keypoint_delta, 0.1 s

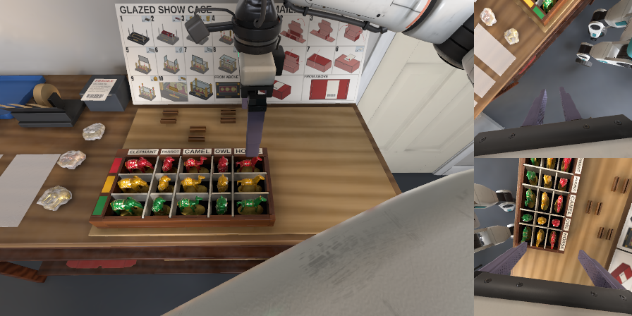R 26 327 336, 0 100 0, -4 0 100, 128. L -455 278 -2, 0 100 0, 80 0 -60, 32. Base. Head -25 53. Camera 519, 0 80 61, 100 0 0

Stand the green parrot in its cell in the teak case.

done
